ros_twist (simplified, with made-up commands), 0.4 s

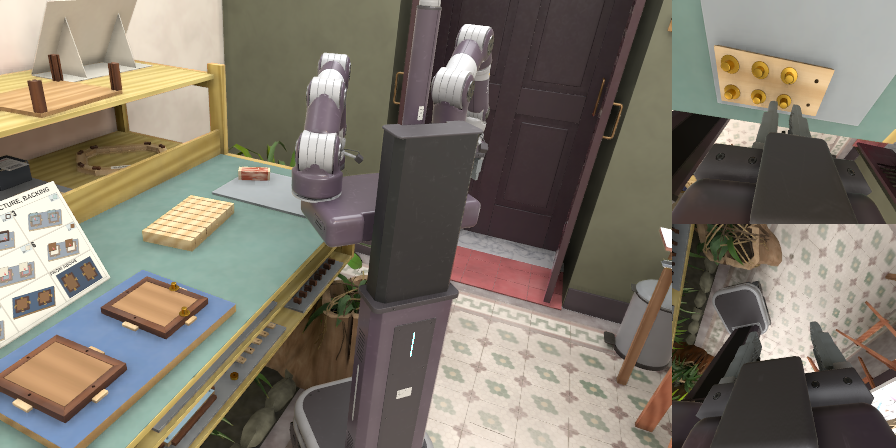R 224 -403 171, 0 -1 -100, -1 -100 1, 71. L 438 -14 68, -1 1 -100, 70 -71 -1, 19. Base. Camera -1066 622 786, 81 -36 -46, -37 -93 6

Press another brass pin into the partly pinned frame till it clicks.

right_twist: {linear: {x: 0.000, y: 0.000, z: 0.000}, angular: {x: 0.00, y: 0.00, z: 0.00}}
right_gripper: {position: 0.071}
left_twist: {linear: {x: -0.001, y: 0.002, z: -0.051}, angular: {x: 0.00, y: 0.00, z: 0.00}}
left_gripper: {position: 0.019}
cmd_vel: {linear: {x: 0.000, y: 0.000}, angular: {z: 0.000}}
